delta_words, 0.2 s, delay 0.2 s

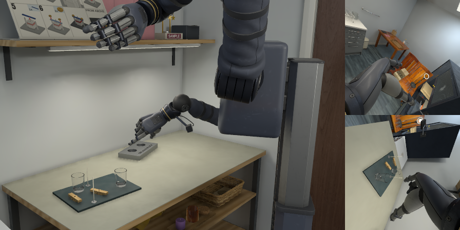R -120 419 1341, -51 73 46, -66 2 -75, 72, tips 15 -12 123, 15 105 124, 6 44 74, -10 40 66, -21 39 60. L -169 -6 741, -87 39 -30, -33 -3 94, 96, tips 15 12 123, 21 -106 124, 4 -106 125, -13 -107 122, -28 -104 102. Base. Camera 609, 0 23 97, 100 -1 0

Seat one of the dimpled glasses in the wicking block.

R right 23 down 12 near 23 tipnear 15 cw 6 tipright 10 open 1t500500500i500500500m500500500r500500500l499500500 L right 0 B500500500
